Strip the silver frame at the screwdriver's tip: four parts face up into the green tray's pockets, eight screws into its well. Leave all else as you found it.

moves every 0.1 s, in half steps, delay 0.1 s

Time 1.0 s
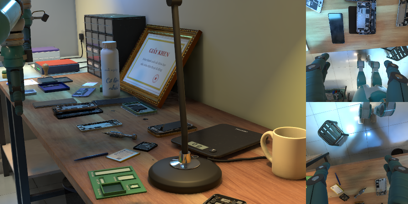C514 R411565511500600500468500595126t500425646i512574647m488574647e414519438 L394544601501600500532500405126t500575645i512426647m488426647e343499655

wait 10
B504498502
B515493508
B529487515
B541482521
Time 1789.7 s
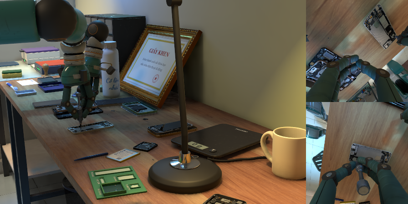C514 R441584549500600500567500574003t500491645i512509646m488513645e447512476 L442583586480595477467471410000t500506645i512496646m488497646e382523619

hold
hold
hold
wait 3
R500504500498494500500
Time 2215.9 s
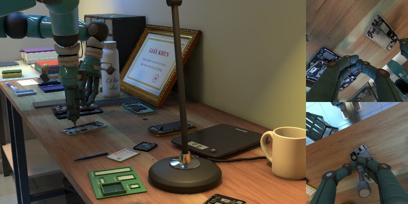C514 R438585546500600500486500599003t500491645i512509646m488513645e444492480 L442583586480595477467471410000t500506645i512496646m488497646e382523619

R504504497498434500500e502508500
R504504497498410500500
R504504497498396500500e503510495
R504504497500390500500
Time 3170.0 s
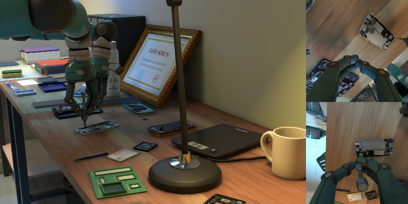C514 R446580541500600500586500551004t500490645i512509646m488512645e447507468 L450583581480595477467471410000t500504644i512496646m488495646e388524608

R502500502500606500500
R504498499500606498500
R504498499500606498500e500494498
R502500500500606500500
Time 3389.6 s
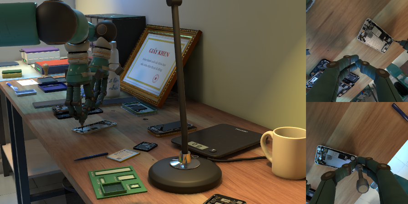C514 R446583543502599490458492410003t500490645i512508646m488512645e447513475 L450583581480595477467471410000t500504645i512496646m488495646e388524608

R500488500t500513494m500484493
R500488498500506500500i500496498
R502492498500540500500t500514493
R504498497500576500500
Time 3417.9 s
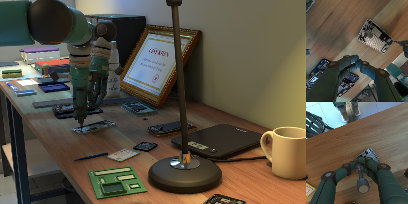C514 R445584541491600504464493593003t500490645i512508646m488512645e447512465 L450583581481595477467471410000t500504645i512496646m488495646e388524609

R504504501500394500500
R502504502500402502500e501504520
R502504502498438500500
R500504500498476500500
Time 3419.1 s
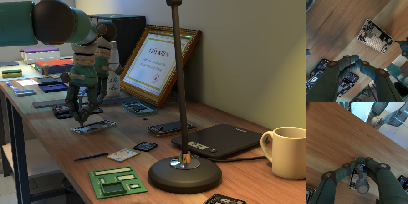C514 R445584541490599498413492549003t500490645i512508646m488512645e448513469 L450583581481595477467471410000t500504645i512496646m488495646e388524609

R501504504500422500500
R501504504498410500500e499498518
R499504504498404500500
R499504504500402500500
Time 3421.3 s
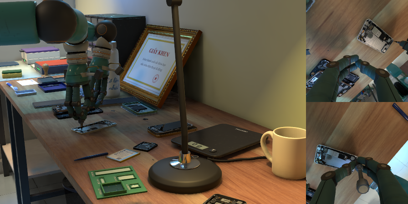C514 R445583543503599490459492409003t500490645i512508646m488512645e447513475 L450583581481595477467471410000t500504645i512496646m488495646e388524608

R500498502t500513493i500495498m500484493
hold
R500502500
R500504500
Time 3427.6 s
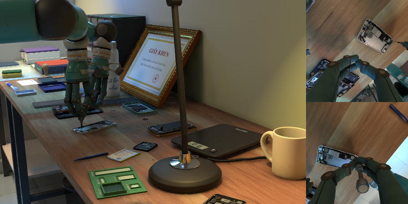C514 R445581543502599490446492416004t500489645i512508646m488512645e447511475 L450583581481595477467471410000t500504645i512496646m488495646e388524609

R504500497500598500500t500516492i500494497m500482492
R501502496500598500500t500518491i500492497m500481491e501500492
R501500496500598500500t500520489i500490496m500479490
R501500496500598500500
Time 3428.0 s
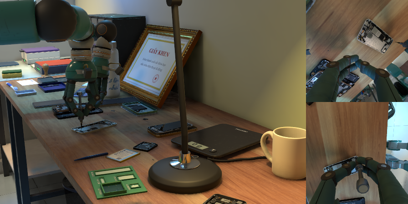C514 R446581542495599491404492473004t500490645i512508646m488512645e447512474 L450583581481595477467471410000t500504645i512496646m488495646e388524609

R501500494500598500500
R499500494500598500500e500496478
R497500496500598500500
R497500496500598500500
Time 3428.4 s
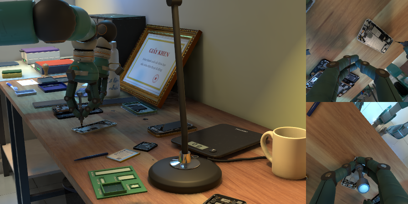C514 R445581542490599497410493544003t500490644i512508646m488512645e448511469 L450583581481595477467471410000t500504645i512496646m488495646e388524609

R497502496500598500500e499490480
R497500496500600500500
R496498499500600500500
R496502499500598500500
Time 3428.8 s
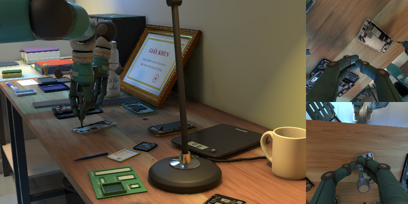C514 R445581541491599504462493592003t500490644i512508646m488512645e447510465 L450583581481595477467471410000t500504645i512496646m488495646e388524608

R496500501502596500500
R498500500500570500500
R498498500500532500500
Rt500516492i500493497m500481492
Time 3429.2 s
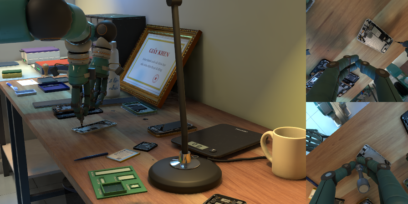C514 R444581541495600508519493598003t500490644i512508646m488512645e447510463 L450583581480595477467471410000t500504645i512496646m488495646e388524608

Rt500513494i500495498m500484493
hold
R500500502496500499500
R499500504491500495500
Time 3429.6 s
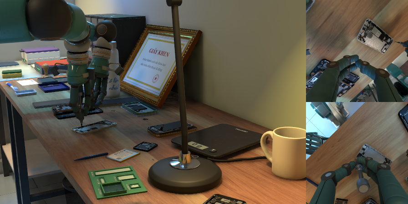C514 R444581541495600508520493598004t500490645i512508646m488512646e447510464 L450583581481595477467471410000t500504645i512496646m488495646e388524608

R497500507489500494500e501486530
R495500507489500494500
R497498505491500495500
hold
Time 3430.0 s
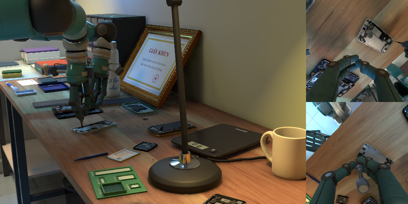C514 R443581542499600500519500598004t500490645i512508646m488512646e447508469 L450583581481595477467471410000t500504645i512496646m488495646e388524609

hold
R500502500500542500500
R500502502500586500500
R501500504500604500500t500515493m500483492
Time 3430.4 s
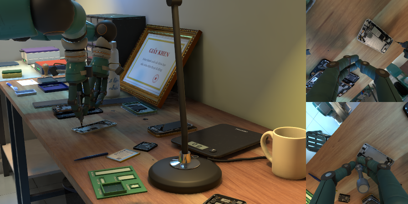C514 R444581542500600499539501592004t500490645i512508646m488512646e447508470 L450583581481595477467471410000t500504645i512496646m488495646e388524609

R503500504500606500500t500517491i500492496m500481491e499494506
R503500504500606498500t500519490i500490496m500479490
R503498504502606498500t500520489i500490495
R502500502502606500500
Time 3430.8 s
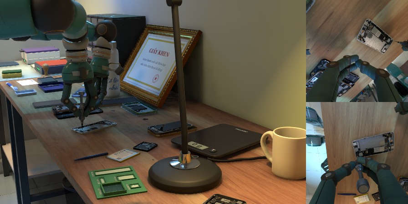C514 R444581543500600499593500538003t500490645i512508646m488512646e447507471 L450583581481595477467471410000t500504645i512496646m488495646e388524608

R504500501500608500500e500494498
R504500499500608500500
R504500499500606500500
R504500497500606500500e500496498
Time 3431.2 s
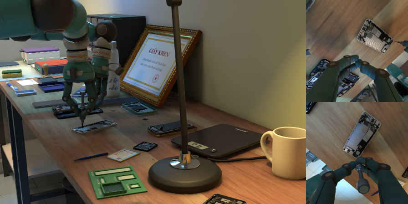C514 R445581543500600500592500461003t500490644i512508646m488512646e447507471 L450583581480595477467471410000t500504645i512496646m488495646e388524608

R504500497500598500500
R504504499500562500500
R502508502500524500500
R500510502t500517491i500492497m500480491
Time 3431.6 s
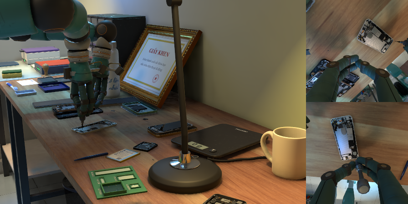C514 R446582543499600499558500418003t500490644i512508646m488512646e447507470 L450583581481595477467471410000t500504645i512496646m488495646e388524609

R500510500t500513494i500496499m500483493
R500508500
Ri500495498
R500504500
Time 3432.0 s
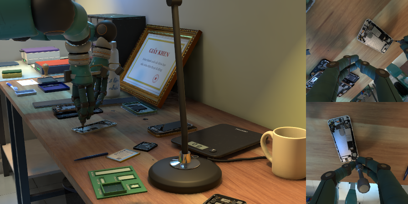C514 R446584543500600499556500417004t500490645i512509646m488512646e447508471 L450583581481595477467471410000t500504645i512496646m488495646e388524609

hold
Rt500515493i500494497m500482492
Rt500517492i500492497m500481491
Rt500519490i500490496m500479490
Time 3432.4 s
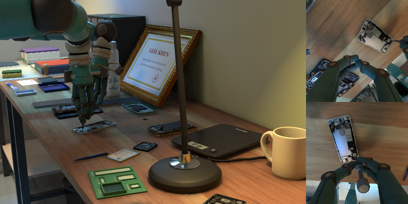C514 R446584543500600500556500417004t500490645i512508646m488512646e447508471 L450583581481595477467471410000t500504645i512496646m488495646e388524609

Rt500520489m500478489
hold
hold
R498500500
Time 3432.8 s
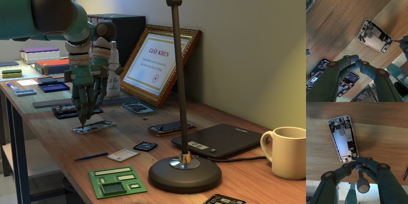C514 R446584543500600500556500417003t500490644i512508646m488512645e447508471 L450583581481595477467471410000t500504645i512496646m488495646e388524609

R498496500
R500494500
Rt500514494i500495498m500483493
R500498500t500513494
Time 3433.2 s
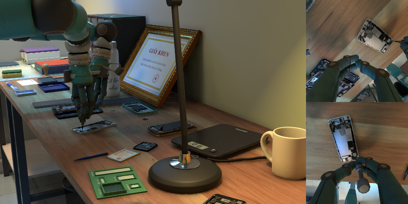C514 R446583543500600499556500417003t500490644i512508646m488512645e447508471 L450583581480595477467471410000t500504645i512496646m488495646e388524609

hold
R498502500
hold
R500504498
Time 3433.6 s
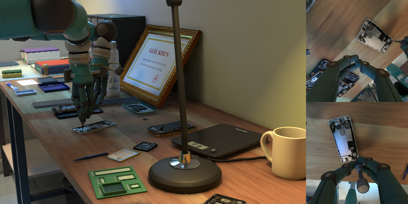C514 R445583543500600499556500417004t500489645i512508646m488512646e447508471 L450583581481595477467471410000t500504645i512496646m488495646e388524609

R500504500
R500504500
R500504500
hold
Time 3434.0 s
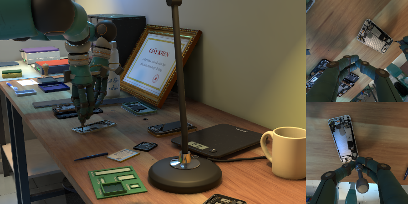C514 R445584543500600500556500417004t500490645i512508646m488512646e447508471 L450583581481595477467471410000t500504645i512496646m488495646e388524609

Rt500516492i500493497m500482491
Rt500518490i500492496m500480490
Rt500520489i500490495m500478489
R500504500i500490496
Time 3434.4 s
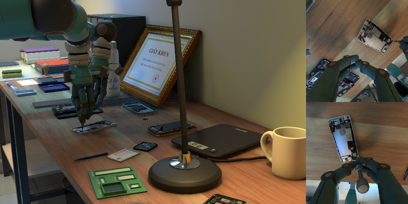C514 R445584543500600500556500417003t500490644i512508646m488512645e447508471 L450583581481595477467471410000t500504645i512496646m488495646e388524609

hold
R500502500
R500498500
R500494500
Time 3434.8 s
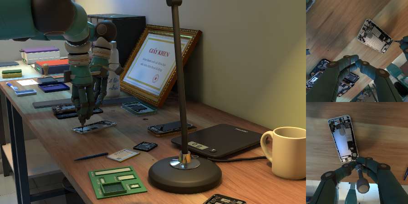C514 R445584543500600499556500417003t500490644i512508646m488512645e447508471 L450583581481595477467471410000t500504645i512496646m488495646e388524609

Rt500518490i500491496m500479490
R498498500t500513494i500496498m500483493
R498502500
R500504500
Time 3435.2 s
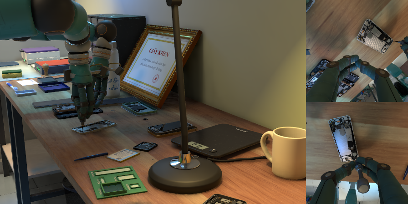C514 R445583543500600499556500417004t500490645i512508646m488512646e447508471 L450583581481595477467471410000t500504645i512496646m488495646e388524609

R500504500i500495498
R500504500
R500504500
Rt500515493i500494498m500482492
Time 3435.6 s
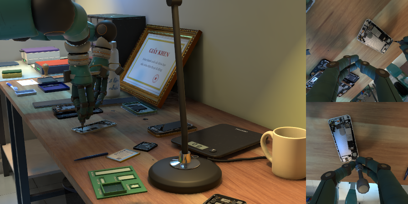C514 R445584543500600500556500417004t500490645i512509646m488512646e447508471 L450583581481595477467471410000t500504645i512496646m488495646e388524609

Rt500517492i500492497m500481491
Rt500519490i500490496m500479490
Rt500520489m500478489
hold
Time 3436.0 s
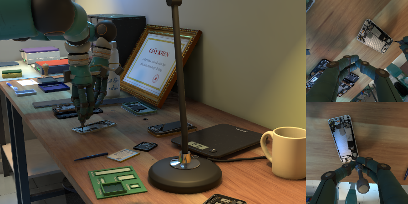C514 R445584543500600500556500417003t500490645i512508646m488512646e447508471 L450583581481595477467471410000t500504645i512496646m488495646e388524609

hold
hold
hold
hold
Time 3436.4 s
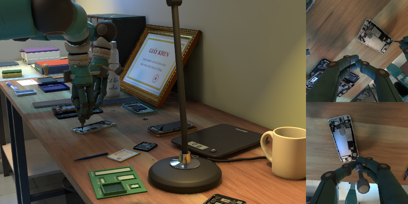C514 R445584543500600500556500417003t500490644i512508646m488512645e447508471 L450583581481595477467471410000t500504645i512496646m488495646e388524609

hold
hold
hold
hold
hold
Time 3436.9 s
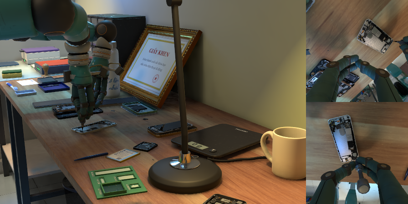C514 R445584543500600500556500417003t500490644i512508646m488512645e447508471 L450583581481595477467471410000t500504645i512496646m488495646e388524609

hold
R500500498
R500496498
R500496500
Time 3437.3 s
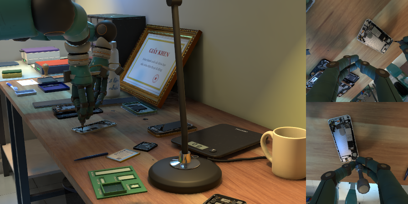C514 R445584543500600499556500417003t500490644i512508646m488512645e447508471 L450583581481595477467471410000t500504645i512496646m488495646e388524609

Rt500514494i500494498m500482492
Rt500513494i500495498m500483492
R498502500
R500504500
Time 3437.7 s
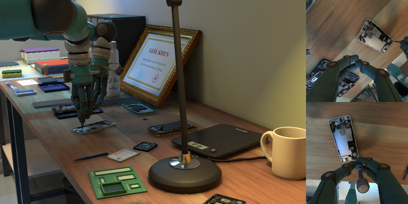C514 R445583543500600499556500417004t500489645i512508646m488512645e447508471 L450583581481595477467471410000t500504645i512496646m488495646e388524609

R500506500
R500504500
Rt500515493
R500506498t500517492i500493497m500481491
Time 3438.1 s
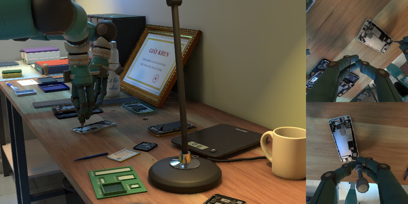C514 R445584543500600500556500417004t500489645i512508646m488512645e447508471 L450583581481595477467471410000t500504645i512496646m488495646e388524609

Rt500519490i500491496m500479490
Rt500520489i500490495
R500504500i500490496
hold
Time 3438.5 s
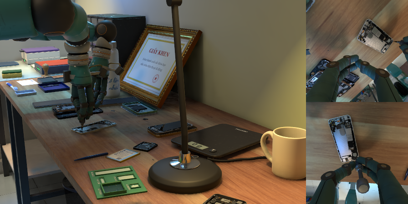C514 R445584543500600500556500417003t500490644i512508646m488512645e447508471 L450583581481595477467471410000t500504645i512496646m488495646e388524609

hold
hold
hold
hold
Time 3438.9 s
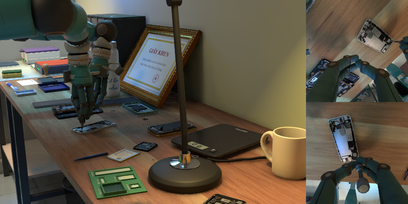C514 R445584543500600500556500417003t500490644i512508646m488512645e447508471 L450583581481595477467471410000t500504645i512496646m488495646e388524608

hold
hold
hold
hold
hold
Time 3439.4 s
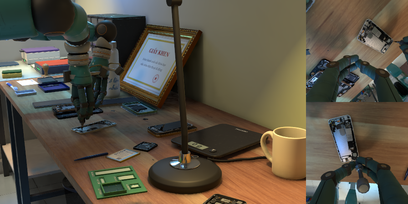C514 R445584543500600500556500417003t500490644i512508646m488512645e447508471 L450583581481595477467471410000t500504645i512496646m488495646e388524608

R500504500500470500500e500496498
R498504500500440500500
R496504501500416500500
R496504501500404500500e500502502
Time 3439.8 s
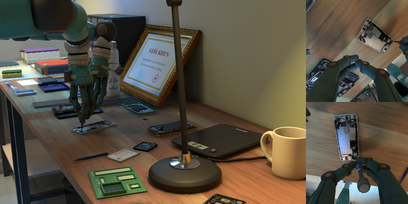C514 R445584544500600500577500436003t500490644i512508646m488512645e447508471 L450583581481595477467471410000t500504645i512496646m488495646e388524608

R496504501500398500500
R496504501500396500500
R496504499500396500500e500502500
R498504498498394500500
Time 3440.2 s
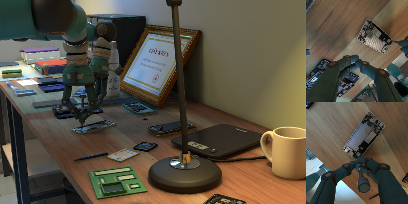C514 R444584544500600500600500505003t500490644i512508646m488512645e447508471 L450583581481595477467471410000t500504645i512496646m488495646e388524609

R497504496498394500500
R497504496500402500500
R499504496500438500500
R500504498
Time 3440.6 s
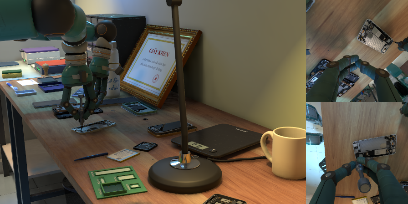C514 R443584543500600500572500569003t500490644i512508646m488512645e447509471 L450583581481595477467471410000t500504645i512496646m488495646e388524609

hold
hold
hold
R500504498500470500500e500496498
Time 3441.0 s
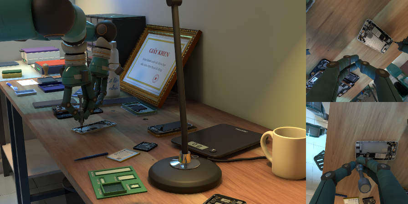C514 R443584543500600500569500572003t500490644i512508646m488512645e447509471 L450583581481595477467471410000t500504645i512496646m488495646e388524609

R500504498500438500500
R499504496500414500500
R501504496498402500500e500500498
R501504496498396500500
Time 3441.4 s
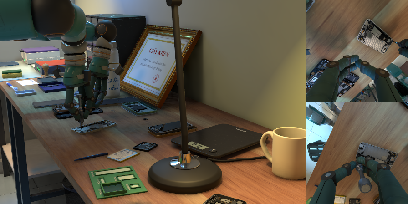C514 R443584543500600500537500593003t500490644i512508646m488512645e447509470 L450583581481595477467471410000t500504645i512496646m488495646e388524608

R501504496500396502500
R501504494500396502500
R503504495500396500500e500498500
R504504497498396500500
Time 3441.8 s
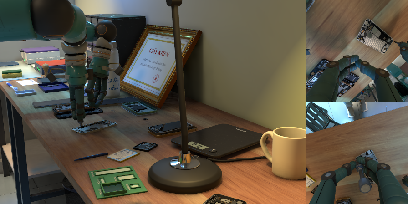C514 R443584542500600500454500589003t500490644i512508646m488512645e447509469 L450583581480595477467471410000t500504645i512496646m488495646e388524608

R504504497498402500500
R502504498500438500500
R502504498500476500500
hold
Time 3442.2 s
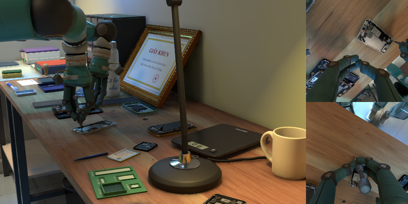C514 R444584542500600500415500552003t500490644i512508646m488512645e447509469 L450583581481595477467471410000t500504645i512496646m488495646e388524608

hold
hold
hold
R500504498500472500500
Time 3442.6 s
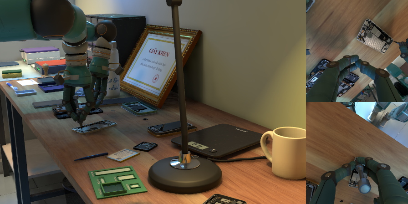C514 R444584542500600500414500550003t500490644i512508646m488512645e447509469 L450583581481595477467471410000t500504645i512496646m488495646e388524608

R502504500500440500500
R504504499500416500500e500498500
R504504499500404500500
R504504499498398500500
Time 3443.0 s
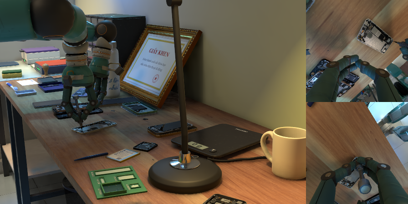C514 R444584542500600500400500497003t500490644i512508646m488512645e447509469 L450583581481595477467471410000t500504645i512496646m488495646e388524608

R504504501498396500500
R504504501500396500500e500500502
R502504502500396500500
R502504502500396500500
